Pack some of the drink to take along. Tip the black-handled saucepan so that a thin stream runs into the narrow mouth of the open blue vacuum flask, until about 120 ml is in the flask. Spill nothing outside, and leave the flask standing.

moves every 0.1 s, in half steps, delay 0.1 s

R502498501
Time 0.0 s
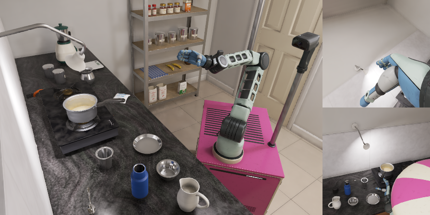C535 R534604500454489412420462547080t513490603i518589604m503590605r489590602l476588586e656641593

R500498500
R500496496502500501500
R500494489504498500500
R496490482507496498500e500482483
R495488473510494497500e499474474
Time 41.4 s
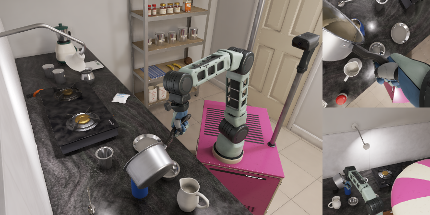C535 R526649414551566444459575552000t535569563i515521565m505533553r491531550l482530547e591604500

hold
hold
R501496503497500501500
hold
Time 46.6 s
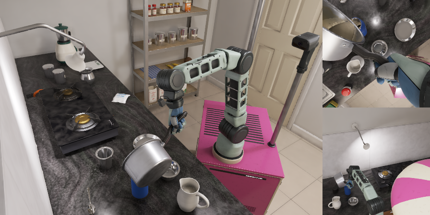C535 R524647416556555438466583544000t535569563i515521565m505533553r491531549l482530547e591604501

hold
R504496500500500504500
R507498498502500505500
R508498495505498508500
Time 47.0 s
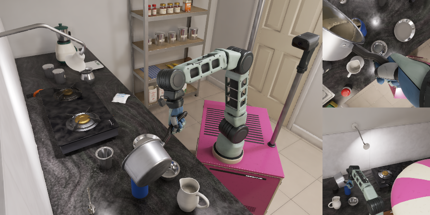C535 R524647416555557439465582544000t535569563i515521565m505533553r491531549l482530547e591604501

R509498493508500512500
R512498490512500513500
R516496487515500516500
R520492482518500520500
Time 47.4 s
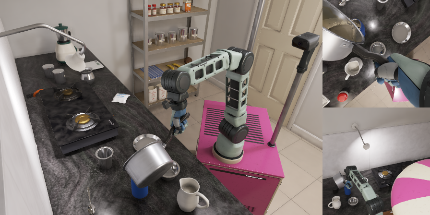C535 R526647414552564444460576550000t535569563i515521565m505533553r491531549l482530547e591604500

R520484480520500520500
R511468487522502521500
R499456502526504523500
R473456532524506522500
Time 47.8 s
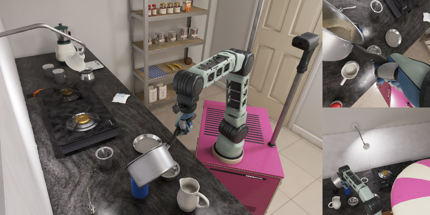C535 R529645410542579456451561562000t535569563i515521565m505533553r491531549l482530547e591605496

R448468557522510521500
R438484568524512522500
R439502567526512523500
R439510565528510521500
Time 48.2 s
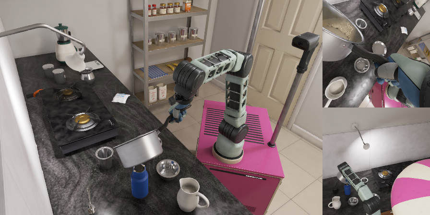C535 R519639421527592470448540576000t535569564i515521565m505533553r491531549l482530547e589605494

R441512561528510521500
R441514561528510521500
R443514562528510521500
R440514563529510519500
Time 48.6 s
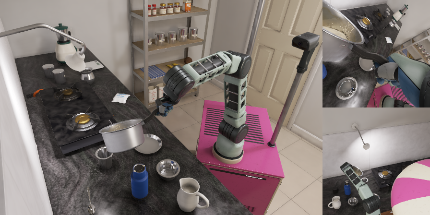C535 R504643435512599490451514586000t535568564i515521565m505533553r491531549l482530547e587606493

R437516566529512519500
R433520571529512519500
R429520574529512519500e467510496
R428520578528510517500
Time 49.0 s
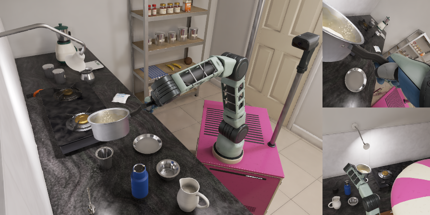C535 R490647450500599512458489590000t535568564i515521565m505533553r491531549l482530547e582608491

R426522577523510513500m499501501r501501500l499502499
R427522575517512511500m498501502l498503498
R424524578512512509500m498502502r502502500l498503499
R426522577506510507500i500499497r501502498l498503497
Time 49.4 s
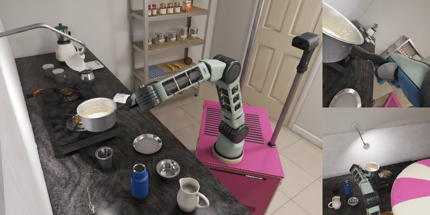C535 R473653467494595530467470589000t535568564i515521565m504533554r492531551l481531548e573611490

R429520574502510505500i500499495m500502499r501502496l499503496
R433520569500510504500i500499494m501501497r500502495l500502494
R435520565500510504500e448524508
R445518556500508504500
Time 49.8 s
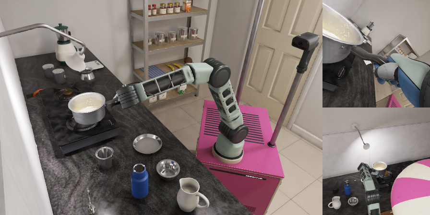C535 R456659484496594534475466591000t535568565i515521562m504535555r493532551l480532548e562616490

R453516551499506504500m501498499r498500498l503501497
R464512538499504504500m502497499r497500497l504501496
R472510530500504504500m502496498r497500496l504502495
R480506520500504504500m501498497r498501496l503503493
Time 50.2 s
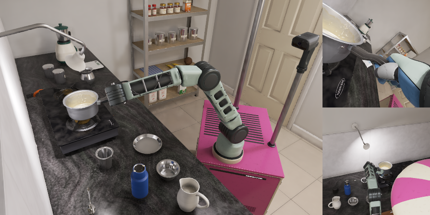C535 R445663495498594534479467592000t535568565i515521561m505533554r491531550l482531548e553621491

R487502517i500499497m500500497r499502495l502503493
R495498509m498503498r500503495l501502493
R500496504500500504500
hold
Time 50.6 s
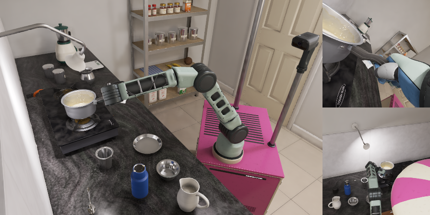C535 R442665498498594534481466592000t535568564i515521561m505532553r490531550l482531547e550623491

hold
hold
hold
hold
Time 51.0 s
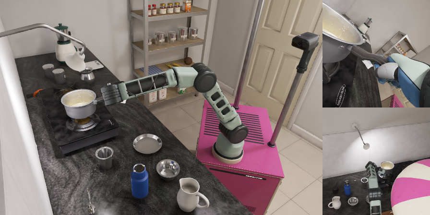C535 R442665498497594534482466592000t535568564i515521561m504533553r491531550l482530547e550622491

hold
hold
R502496501501500503500
R502498501
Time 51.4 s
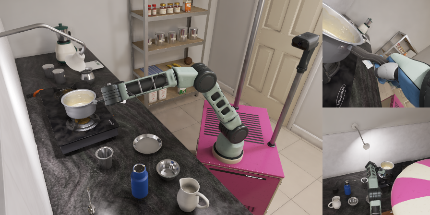C535 R442665498497594534481466592000t535568564i515521561m504533553r491531550l482530547e550622491

R502504501499502504500
R504512500497504503500
R504518500497504503500
R504516500497502503500
